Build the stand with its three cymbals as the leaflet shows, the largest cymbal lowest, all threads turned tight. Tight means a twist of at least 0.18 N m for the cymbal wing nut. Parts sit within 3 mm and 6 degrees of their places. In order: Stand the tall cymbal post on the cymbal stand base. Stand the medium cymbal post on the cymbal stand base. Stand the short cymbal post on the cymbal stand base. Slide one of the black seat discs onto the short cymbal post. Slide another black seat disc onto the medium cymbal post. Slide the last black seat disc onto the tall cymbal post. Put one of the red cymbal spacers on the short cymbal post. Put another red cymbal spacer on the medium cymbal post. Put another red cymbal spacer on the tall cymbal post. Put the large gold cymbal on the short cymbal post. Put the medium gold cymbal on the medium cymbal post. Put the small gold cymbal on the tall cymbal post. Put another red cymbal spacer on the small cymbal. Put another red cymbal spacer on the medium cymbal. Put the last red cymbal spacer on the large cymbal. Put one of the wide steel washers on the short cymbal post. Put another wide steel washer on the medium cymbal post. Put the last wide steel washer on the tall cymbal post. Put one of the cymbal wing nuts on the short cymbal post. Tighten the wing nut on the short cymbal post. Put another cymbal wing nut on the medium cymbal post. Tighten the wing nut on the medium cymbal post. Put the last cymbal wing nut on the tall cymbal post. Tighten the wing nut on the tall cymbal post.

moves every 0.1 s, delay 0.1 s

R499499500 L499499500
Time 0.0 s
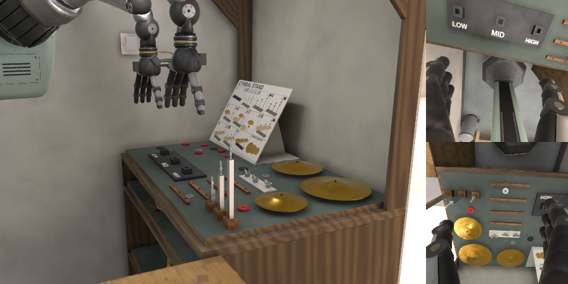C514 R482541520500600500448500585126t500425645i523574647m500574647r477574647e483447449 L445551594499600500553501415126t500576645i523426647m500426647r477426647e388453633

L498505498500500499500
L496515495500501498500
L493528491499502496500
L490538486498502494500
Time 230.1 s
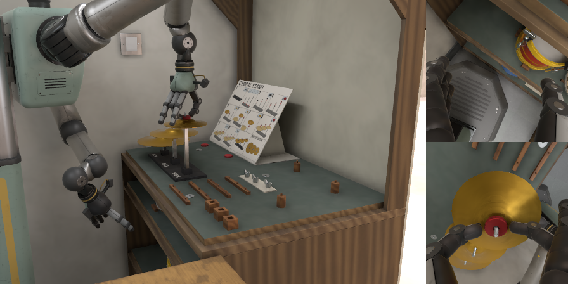C514 R477560574500600500441500419036t500471629i523591638m500525631r477591638e483462505 L413652574536583542582494443126t500576645i523426647m500426647r477426647e367584622

Ri500509493r500509493
hold
Ri500503498r500503498
hold
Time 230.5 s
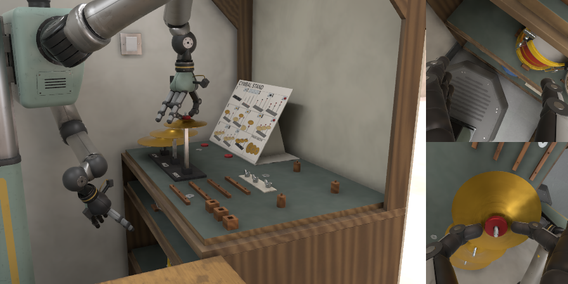C514 R477560574500600500441500419036t500472629i523602630m500526631r477602630e483462505 L413652574536583542582494443126t500576645i523426647m500426647r477426647e367584622

hold
R499485501i500501499r500501499e494490498
R500471503m500501500
R507468515500498500500
R516474529500495500500t500499500
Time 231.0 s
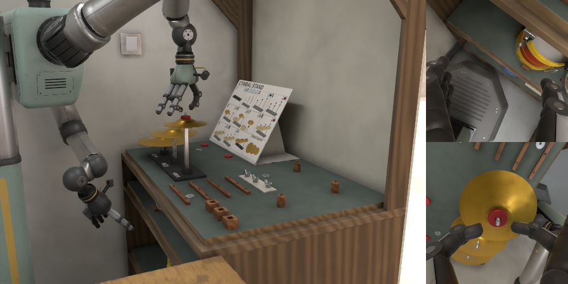C514 R478551577500600500442500418037t500472629i523601631m500526631r477601631e480457506 L413652574536583542582494443126t500576645i523426647m500426647r477426647e367584622

R524483540499493500500
R528490546499493500500m500501500e501492546
R528495547500493500500t500499500e499495548
R527498546501493499500t500499500
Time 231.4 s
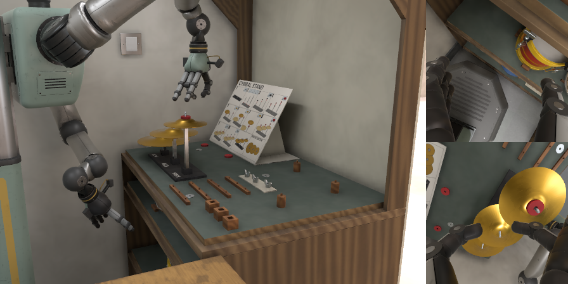C514 R489546596499600499451499413038t500471629i523601631m500527631r477601631e479453525 L413652574536583542582494443126t500576645i523426647m500426647r477426647e367584622

R527503545501492499500
R526509544501492499500
R524521541500491499500
R522531536500491499500t500499500m500501500
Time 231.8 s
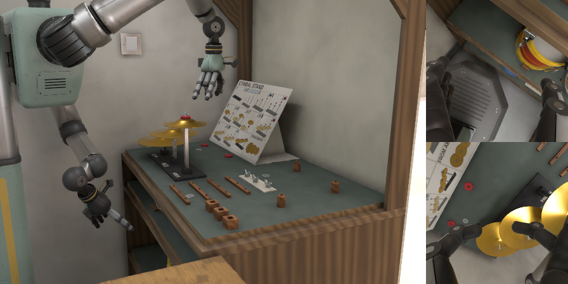C514 R501551615499600499462499407039t500471629i523601631m500527631r477601631e478457546 L413652574536583542582494443126t500576645i523426647m500426647r477426647e367584622

R518540530501491499500
R514545524501491499500e507540530
R512549520500491499500e506545529
R510551516500492499500t500499500e504545525
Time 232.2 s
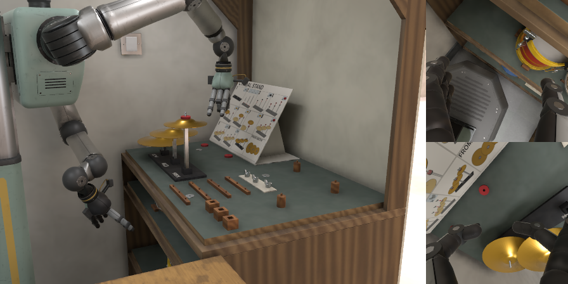C514 R508569627499600499475499403040t500470629i523601631m500528631r477601631e480473561 L413652574536583542582494443126t500576645i523426647m500426647r477426647e367584622

R508552514501492499500e501545524
R507551512501492499500e499546520
R505548509500493499500
R503540507500495499500
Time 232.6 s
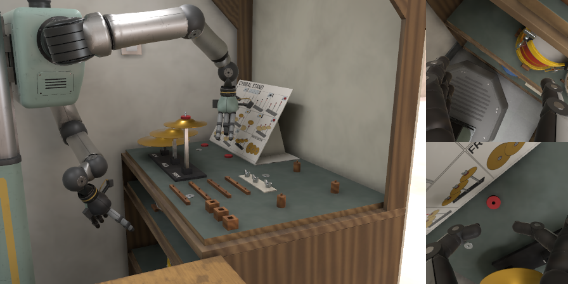C514 R511591633499600499487499401041t500470629i523601631m500528631r477601631e479491570 L413652574536583542582494443126t500576645i523426647m500426647r477426647e367584622

R501523504
R500507500501499499500
hold
hold
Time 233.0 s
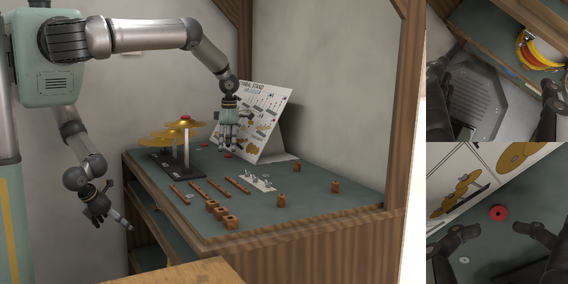C514 R512598634500600500490500401041t500470629i523601631m500528631r477601631e478496572 L413652574536583542582494443126t500576645i523426647m500426647r477426647e367584622

hold
hold
R498508500
R498518499
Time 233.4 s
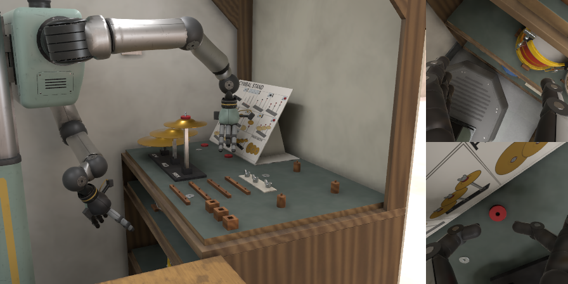C514 R512599634500600500490500401041t500470629i523601631m500528631r477601631e478497572 L413652574536583542582494443126t500576645i523426647m500426647r477426647e367584622

R498521499e498521506
R498518499e498522504
R498515499
R498511499
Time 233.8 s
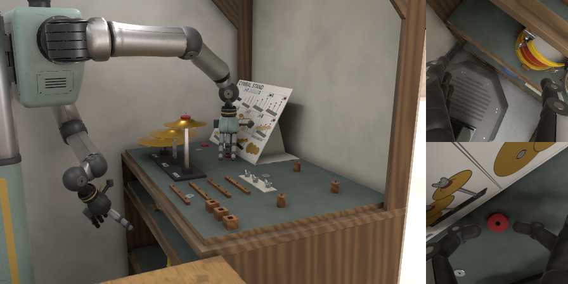C514 R512607634500600500490500401041t500470629i523601631m500528631r477601631e477504573 L413652574536583542582494443126t500576645i523426647m500426647r477426647e367583622

R499505499
hold
Rm500501500
Rt500504500m500496500
Rt500506500m500495500
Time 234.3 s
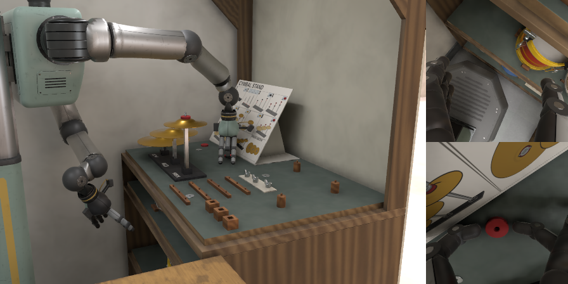C514 R512609633500600500490500401041t500470629i523601631m500528631r477601631e477505573 L413652574536583542582494443126t500576645i523426647m500426647r477426647e367583622

Rm500495500
R498499500t500504500m500495500
Rm500495500
Rt500502500m500495500
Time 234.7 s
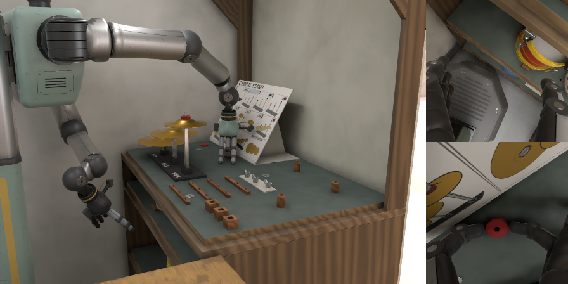C514 R512609633500600500490500401029t500475629i523601631m500522631r477601631e477505573 L413652574536583542582494443126t500576645i523426647m500426647r477426647e367584622

Rt500501500m500499500
Rt500500499i500501499m500497498r500501499
Rt500501498i500498502m500495497r500498502
Ri500495504r500495504
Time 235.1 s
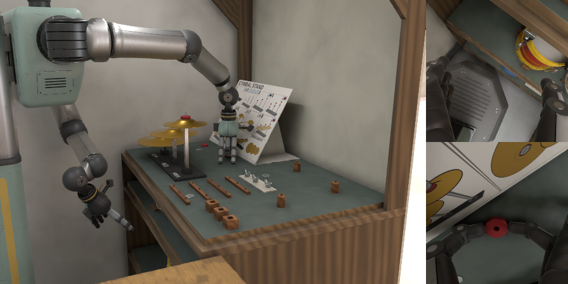C514 R512609633500600500490500401027t500475629i523600631m500520630r477600631e477505573 L413652574536583542582494443126t500576645i523426647m500426647r477426647e367584622

Rt500503499i500494505m500495499r500494505
Ri500494505r500494505
R499500500500500500500t500504499i500494505r500494505
Rm500495499
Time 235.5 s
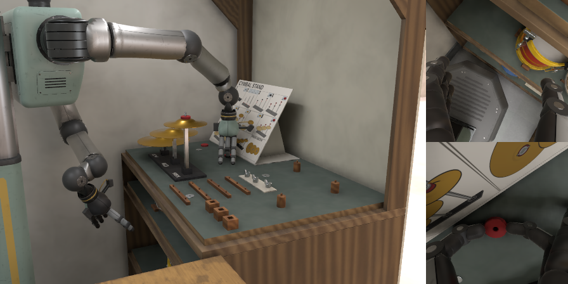C514 R512609633500600500489500401026t500475629i523596635m500519630r477597634e477505574 L413652574536583542582494443126t500576645i523426647m500426647r477426647e367583622

Rt500504499m500495498r500495504
R499497501
R499491501
R499483500
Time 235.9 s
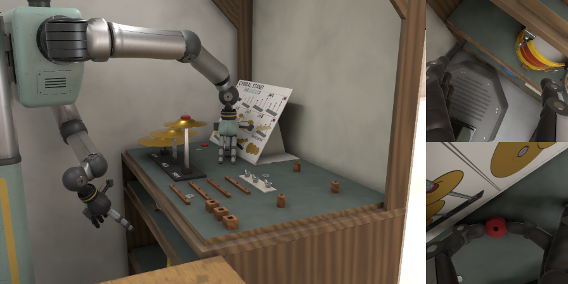C514 R512607634500600500490500401026t500476629i523593637m500519631r477593637e477504574 L413652574536583542582494443126t500576645i523426647m500426647r477426647e367584622

R498475499
R497466498500503500500
R494459497500507500500
R491454496500511500500
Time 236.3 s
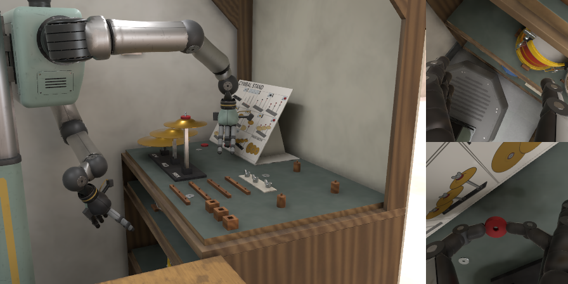C514 R511594633500600500485500401026t500476629i523592638m500519631r477592638e480495570 L413652574536583542582494443126t500576645i523426647m500426647r477426647e367584622

R488450494500514500500
R486449492500515500500
R482451490500516501500e501465483
R478455488500517501500e498461483
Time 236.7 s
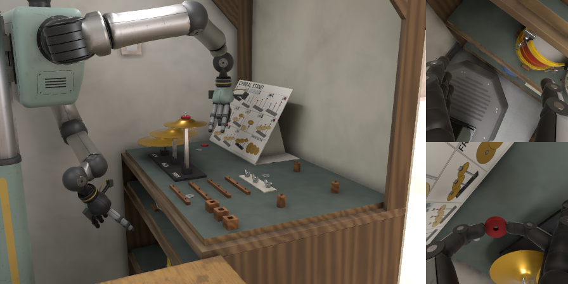C514 R505573630500600501463501407026t500476629i523592638m500519631r477592638e482481561 L413652574536583542582494443126t500576645i523426647m500426647r477426647e367584622

R473460485500518500500e497463481
R467467483500518500500e497467478
R462476479500517501500e498474477
R458486476499516501500e502486476
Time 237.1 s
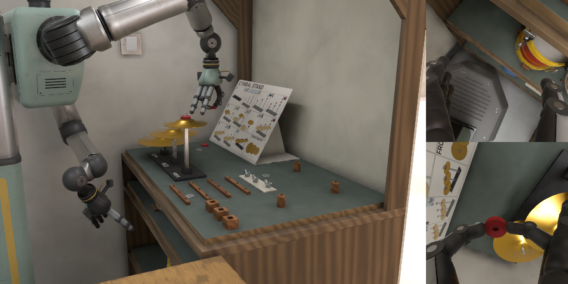C514 R492559622501600501440501420026t500476629i523592638m500519631r477592638e482466550 L413652574536583542582494443126t500576645i523426647m500426647r477426647e367584622

R455494475499515501500e502489477
R453498475500515501500e500489480
R453499475500515501500e500492483
R458500477500513501500
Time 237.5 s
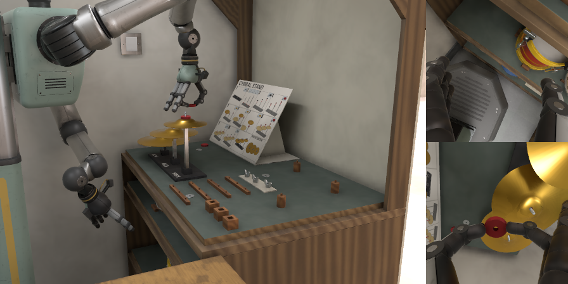C514 R473557610501600501424501436026t500476629i523592638m500519631r477592638e482461540 L413652574536583542582494443126t500576645i523426647m500426647r477426647e367584622

R467500482500510501500
R478500488499507501500
R490500496
R496500500
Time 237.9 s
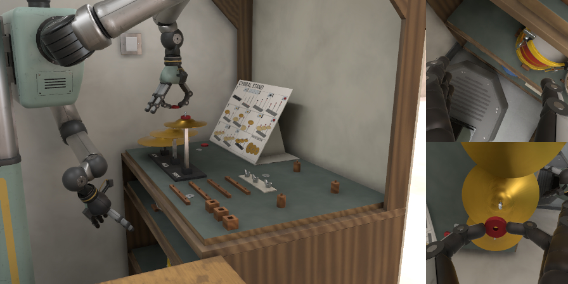C514 R464557604500600500417500444026t500476629i523592638m500519631r477592638e483462537 L413652574536583542582494443126t500576645i523426647m500426647r477426647e367584622

hold
hold
R499507495
R500516491
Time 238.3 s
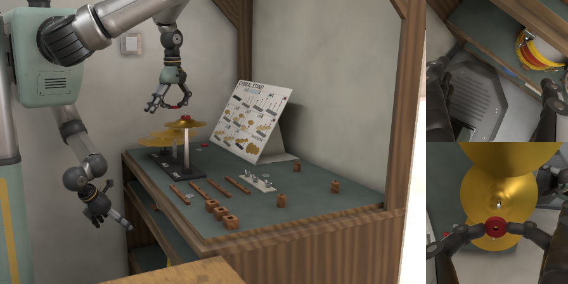C514 R463559604500600500417500444026t500476629i523592638m500519631r477592638e484462537 L413652574536583542582494443126t500576645i523426647m500426647r477426647e367584622

R500519492
R500517495
R498513499
R496510502
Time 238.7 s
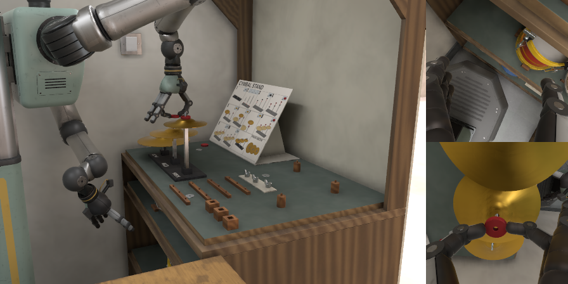C514 R464566602500600500417500444026t500476629i523592638m500519631r477592638e486467537 L413652574536583542582494443126t500576645i523426647m500426647r477426647e367584622

hold
R498501501
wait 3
R499500501
R499501501
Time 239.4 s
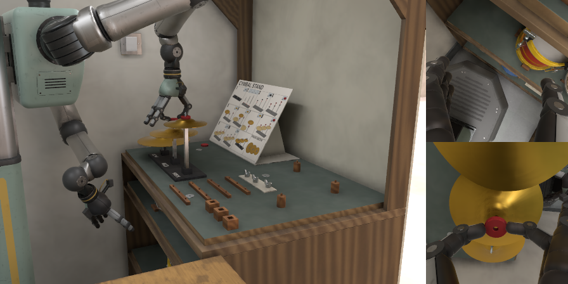C514 R463568602500600500417500444026t500476629i523592638m500519631r477592638e486468538 L413652574536583542582494443126t500576645i523426647m500426647r477426647e367584622

R498502502
R498502502
R498502501
hold
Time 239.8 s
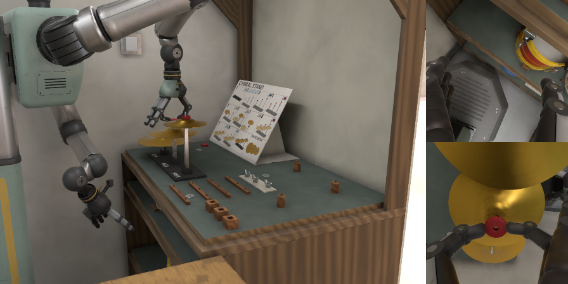C514 R463569603500600500417500444026t500476629i523592638m500519631r477592638e486469539 L413652574536583542582494443126t500576645i523426647m500426647r477426647e367584622

hold
hold
R499503500
R499507500
R499510499
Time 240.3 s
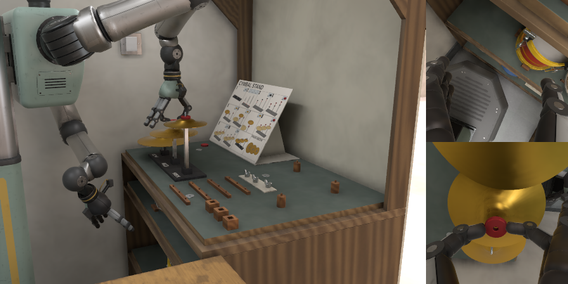C514 R463570603500600500417500444026t500476629i523592638m500519631r477592638e486470539 L413652574536583542582494443126t500576645i523426647m500426647r477426647e367584622

R499510500t500503499m500496499
R499507500t500501500m500499500
Rt500499500m500501500
hold
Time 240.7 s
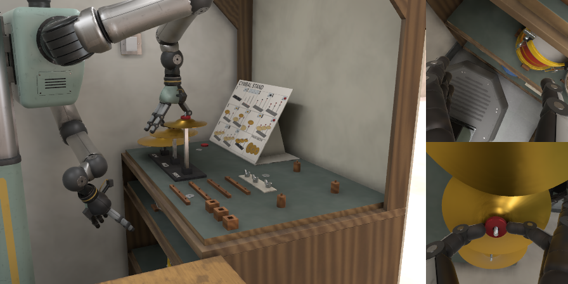C514 R463574603500600500417500444027t500476629i523592638m500520631r477592638e487472540 L413652574536583542582494443126t500576645i523426647m500426647r477426647e367584622

Rt500499500
Rt500499500m500501500
Rt500496500m500503500
Rt500495500m500505500
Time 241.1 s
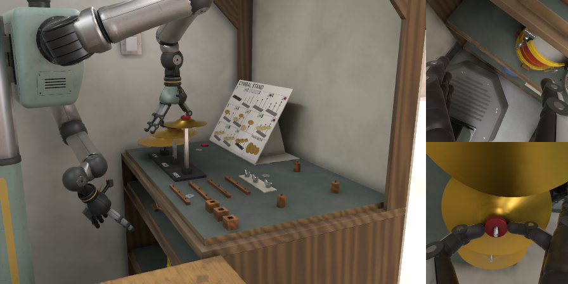C514 R463574603500600500417500444029t500474629i523592638m500521631r477592638e487472540 L413652574536583542582494443126t500576645i523426647m500426647r477426647e367584622

Rt500497500i500503498r500503498
Rt500499500i500506495r500506495
Rt500501500r500508493
Ri500507494r500507494
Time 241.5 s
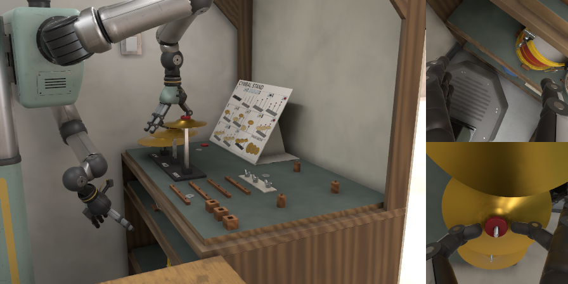C514 R463574603500600500417500444037t500471629i523595636m500526631r477594636e487472540 L413652574536583542582494443126t500576645i523426647m500426647r477426647e367584622

Ri500508493r500508494
Rr500506495
Ri500504496
Ri500504496r500503497
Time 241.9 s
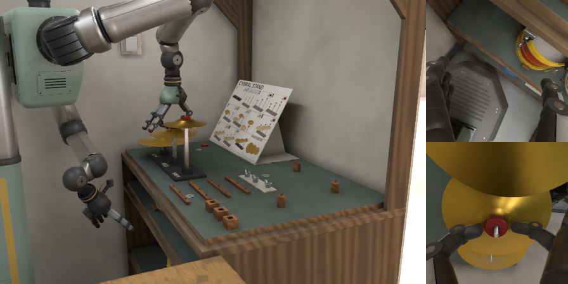C514 R463574603500600500417500444036t500472629i523599633m500526631r477601631e487472540 L413652574536583542582494443126t500576645i523426647m500426647r477426647e367584622

Ri500503498
R498497500i500502498e498495501
R498486500i500504496
R501475501500501500500i500502498
R513472505500505500500i500502498
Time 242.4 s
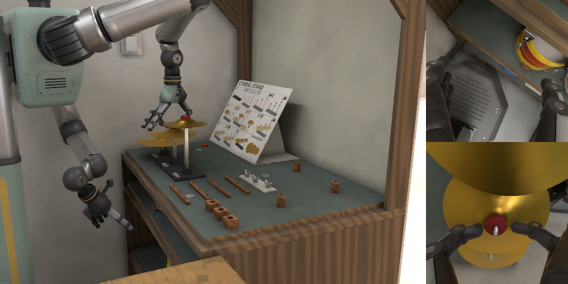C514 R463570603500600500417500444036t500472629i523601630m500526631r477603629e486468538 L413652574536583542582494443126t500576645i523426647m500426647r477426647e367584622

R527474509500510500500
R538481512500515500500
R544488514499517500500t500499500m500501500
R547496515499517499500e499502512
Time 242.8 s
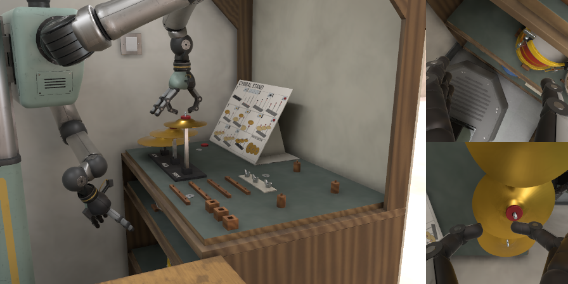C514 R476561607500600500409500459036t500472629i523602629m500526631r477603629e485466537 L413652574536583542582494443126t500576645i523426647m500426647r477426647e367584622

R546503515500517499500e500507515
R543511514500517499500e501512517
R541517513500517499500
R534518511500515499500
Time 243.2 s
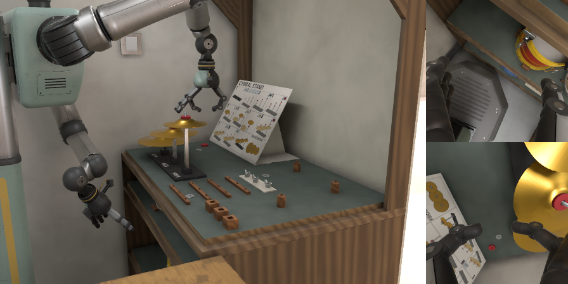C514 R496563613499600500401499484038t500471629i523603629m500527631r477603629e485470545 L413652574536583542582494443126t500576645i523426647m500426647r477426647e367584622

R526516508500511499500
R513508504500506499500
hold
hold
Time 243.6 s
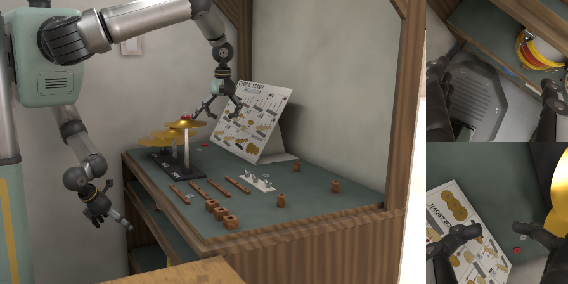C514 R506569617499600499400499498038t500471629i523603629m500527631r477603629e485474549 L413652574536583542582494443126t500576645i523426647m500426647r477426647e367584622

hold
B500500501
B500500510
B500500525
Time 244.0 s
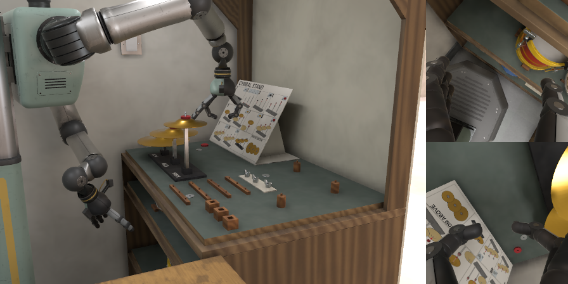C514 R506569617500600500400500497038t500471629i523603629m500527631r477603629e486474550 L413652574536583543582494443126t500576645i523426647m500426647r477426647e366584622

B500501541
B500501554
B499501563
R498499501 B499501566
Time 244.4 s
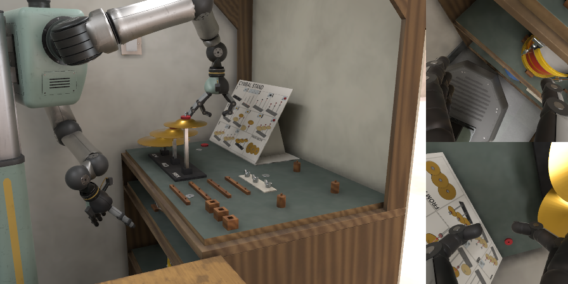C514 R497569636500600500401500484038t500471629i523603629m500527631r477603629e486474569 L411652581530583547589494454126t500576645i523426647m500426647r477426647e357584623

B499502564
B500501556
B500501543
B500500526
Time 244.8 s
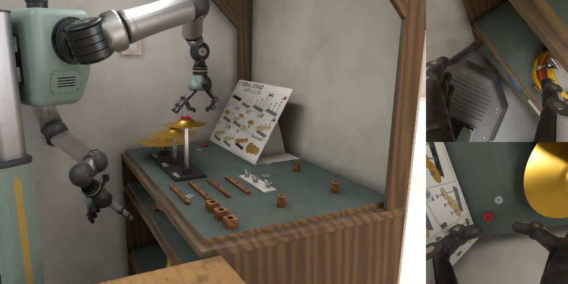C514 R480569660500600499406500466038t500471629i523603629m500527631r477603629e482474591 L406652591521583551596493471126t500576645i523426647m500426647r477426647e346584622

hold
R500499498501500500500
hold
hold
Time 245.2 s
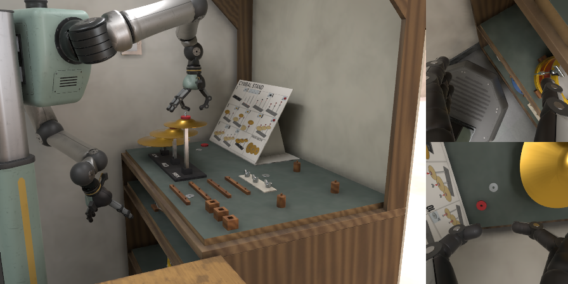C514 R478569663500600500407500464038t500471629i523603629m500527631r477603629e482474592 L405652592520583552596494474126t500576645i523426647m500426647r477426647e345584622

hold
R502510505500506500500
R506521509500512500500t500499500m500501500
R508527511500515500500
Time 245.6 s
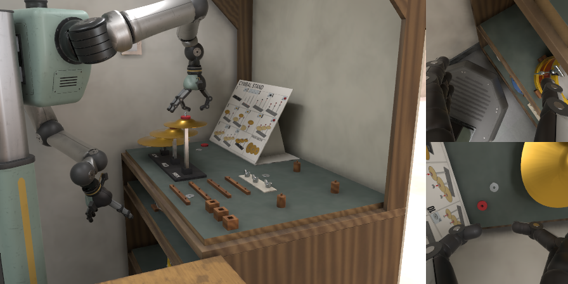C514 R479572665500600500405500470038t500471629i523603629m500527631r477603629e481478595 L405652592520583552596494474126t500576645i523426647m500426647r477426647e345584622

R508527512500516499500
R508528512500516499500t500499500m500501499
R508528512500516499500
R508528512500516499500
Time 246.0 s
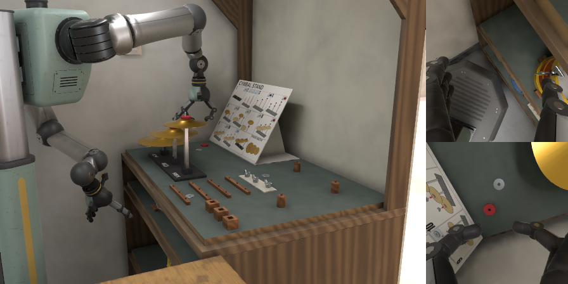C514 R483584671500600500400500493040t500470629i523603629m500528631r477603629e478488601 L405652592520583552596494474126t500576645i523426647m500426647r477426647e345584622

R508528512501516499500t500499500m500501500
R507525511501514500500
R506520508500512500500
R503511504500507499500
